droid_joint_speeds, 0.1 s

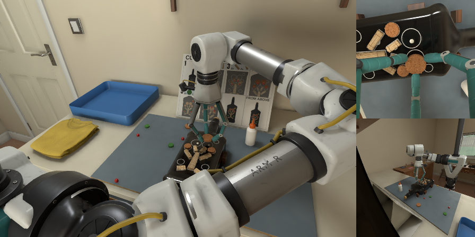R joints 119 45 -96 100 -76 95 -94, 534 -146 118, 0 0 -100, 86 -52 0, 32, tips 0 -22 199, 19 12 199, -20 12 199. Torso joints 213. Camera 5 -362 576, 71 44 -55, 48 -87 -7

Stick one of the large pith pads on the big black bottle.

[-0.10, 0.03, -0.04, 0.08, -0.09, -0.11, 0.03, 0.90, 0.000, 0.000, 0.000, 0.000, 0.000, 0.000, 0.000, 0.000, 0.000, 0.000]
